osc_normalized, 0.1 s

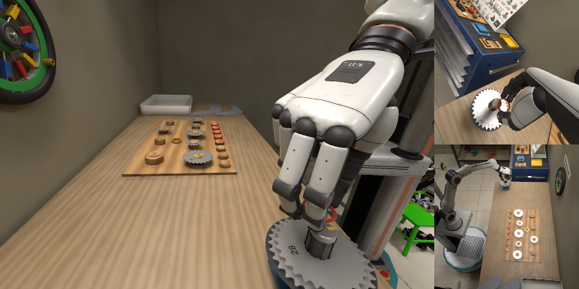R 474 596 148, 0 -1 -100, 83 56 -1, 35, tips 21 37 176, 34 93 178, 9 93 178, -15 61 80, -31 59 73. Base. Camera 611 808 319, 1 -92 -39, -100 -3 3

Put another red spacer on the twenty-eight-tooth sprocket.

[-0.007, 0.018, -0.025, 0.000, 0.000, 0.000, 0.71, 0.000, 0.000, 0.000, 0.000, 0.000, 0.000, 0.000, 0.000, 0.000, 0.000, 0.000, 0.000, 0.000, 0.000, 0.000, 0.000, 0.000, 0.000]
